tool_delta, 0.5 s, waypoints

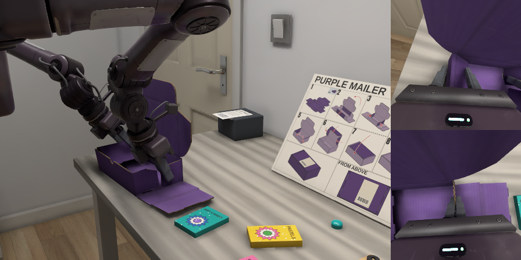R -78 397 916, 34 90 26, 59 0 -80, 2. L -192 376 1080, 58 79 23, 58 -19 -79, 45. Base. Camera 1269, -1 30 96, 100 2 0

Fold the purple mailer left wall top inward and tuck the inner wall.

R494502506500496500498 L498495515527507522460 B500500500
